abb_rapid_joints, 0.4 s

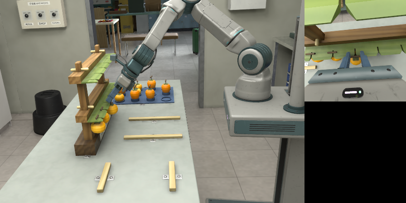R joints 29 49 62 114 72 -43 -87, 645 152 159, 65 7 -76, 11 -99 0, 31. Torso joints 582. Base. Camera 280 1264 581, 16 -92 -36, -99 -15 -5
MoveAbsJ [28.7,48.6,62.3,113.6,71.6,-42.6,-86.5], vmax, fine, tool0;
g_MoveTo 30.6;
Set_torso [582.0];
Set_base [0.0,0.0,0.0];

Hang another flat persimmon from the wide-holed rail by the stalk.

MoveAbsJ [27.5,50.8,61.7,109.6,72.7,-42.6,-89.8], vmax, fine, tool0;
g_MoveTo 30.3;
